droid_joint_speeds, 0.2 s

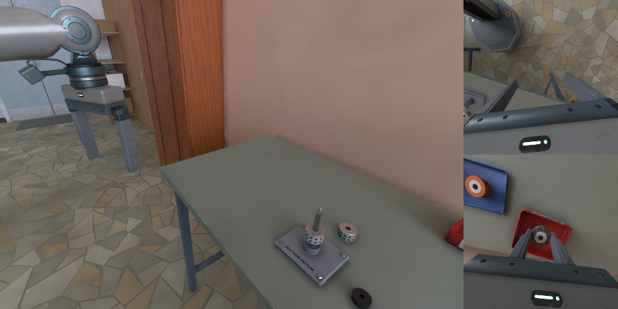R joints 102 39 -97 62 -82 95 -134, 742 -382 935, 0 0 -100, 39 92 0, 48. L joints 3 120 15 111 124 -94 26, 406 487 1094, 0 0 -100, 0 100 0, 128. Torso joints 574. Camera 137 41 1329, 80 40 -45, 44 -90 0

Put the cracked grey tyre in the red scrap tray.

[-0.11, 0.03, -0.01, 0.07, -0.04, -0.12, 0.04, 0.70, 0.00, 0.00, 0.00, 0.00, 0.00, 0.00, 0.00, 0.00, 0.000]
